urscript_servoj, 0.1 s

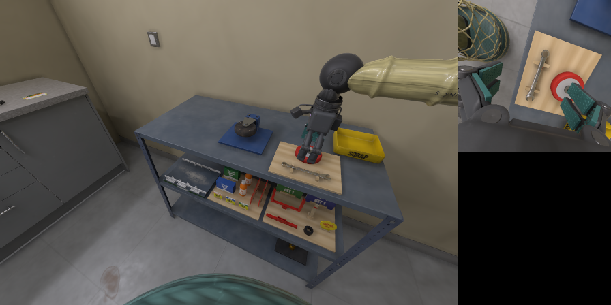R joints 124 42 74 117 116 84 -12, 611 -94 126, 1 4 -100, 99 -13 0, 112. Torso joints 468. Camera 132 24 467, 73 23 -64, 30 -96 0
servoj([2.1616, 0.7310, 1.2916, 2.0366, 2.0220, 1.4618, -0.2147])
rq_move(0)
set_torso([0.468])

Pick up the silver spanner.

servoj([2.1699, 0.7319, 1.2784, 2.0336, 2.0177, 1.4936, -0.2145])
